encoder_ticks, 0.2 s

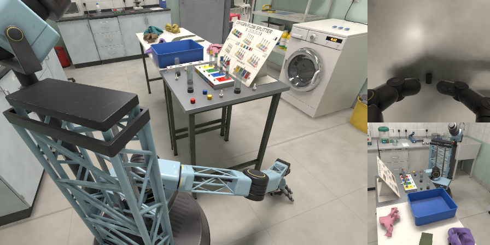R joints 69 103 62 51 -84 62 66, 634 -592 22, -4 0 -100, 13 -99 0, 24, tips 0 -25 157, 30 125 157, 0 22 160, -30 125 157. Torso joints 14. Base. Camera -334 -398 1290, 72 35 -60, 40 -91 -5
2831,3221,2758,2626,1098,2758,2803,24,0,-25,157,30,125,157,0,22,160,-30,125,157,14,0,0,2048

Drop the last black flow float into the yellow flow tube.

2826,3238,2767,2607,1085,2755,2795,24,0,-24,157,30,125,157,0,22,160,-30,125,156,15,0,0,2048
